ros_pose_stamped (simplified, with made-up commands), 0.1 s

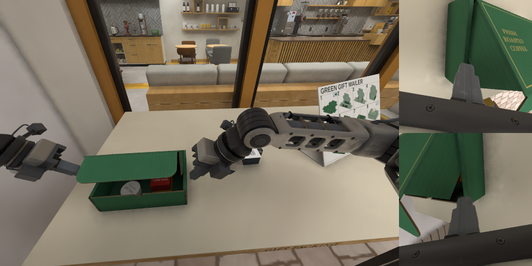R 371 -94 121, 29 50 -82, -7 -84 -54, 0. L 476 198 117, 6 -59 -81, -31 -78 54, 0. Base. Head -18 37. Camera 122 -27 453, 76 -25 -60, -31 -95 0
right_pose: {position: {x: 0.3709, y: -0.0941, z: 0.1214}, orientation: {x: -0.950, y: 0.074, z: -0.133, w: 0.273}}
right_gripper: {position: 0.0000}
left_pose: {position: {x: 0.4757, y: 0.1981, z: 0.1166}, orientation: {x: 0.940, y: -0.140, z: 0.078, w: 0.300}}
left_gripper: {position: 0.0000}
base: {forward: 0.0000, left: 0.0000, turn_left: 0.000}
head: {pan: -0.314, tilt: 0.642}

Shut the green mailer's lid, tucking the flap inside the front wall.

right_pose: {position: {x: 0.3394, y: -0.0881, z: 0.1545}, orientation: {x: -0.961, y: 0.093, z: -0.077, w: 0.247}}
left_pose: {position: {x: 0.5169, y: 0.1953, z: 0.1439}, orientation: {x: 0.954, y: -0.130, z: 0.052, w: 0.264}}
base: {forward: -0.0001, left: 0.0000, turn_left: 0.000}
head: {pan: -0.313, tilt: 0.642}
